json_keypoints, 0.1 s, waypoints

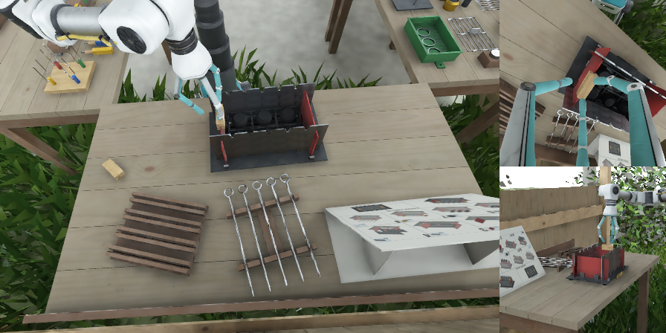R 553 -143 163, 2 10 -99, 26 96 10, 50, tips 0 -31 200, 28 16 200, -27 15 200. Base. Camera 1012 -189 697, -43 13 -89, 36 93 -4
{"arm": {"points": [551.0, -155.2, 282.2, 544.2, -176.6, 159.2, 562.8, -109.2, 166.5], "thumb": [0.0, -31.4, 200.0], "index": [27.7, 15.9, 199.8], "middle": [-27.2, 15.5, 199.9]}, "base": [0.0, 0.0, 0.000]}

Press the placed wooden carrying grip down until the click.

{"arm": {"points": [553.6, -145.7, 285.1, 544.1, -176.8, 164.4, 562.8, -109.3, 165.8], "thumb": [0.0, -31.3, 200.0], "index": [27.6, 16.0, 199.9], "middle": [-27.5, 15.6, 199.9]}, "base": [0.0, 0.2, 0.000]}
